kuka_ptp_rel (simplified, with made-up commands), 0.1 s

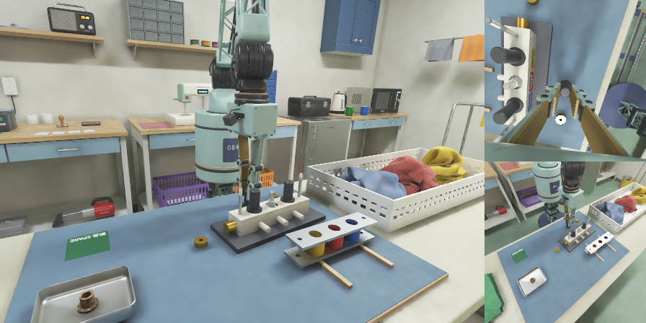R joints 20 42 120 1 18 -116, 647 -225 66, 0 0 -100, -100 -9 0, 24. Torso joints 161. Base. Camera 1240 -587 354, -83 47 -29, 49 87 3

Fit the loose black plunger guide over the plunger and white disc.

PTP_REL {A1 0.00, A2 -0.36, A3 0.01, A4 -0.02, A5 0.34, A6 0.02}
GRIP(20.0)
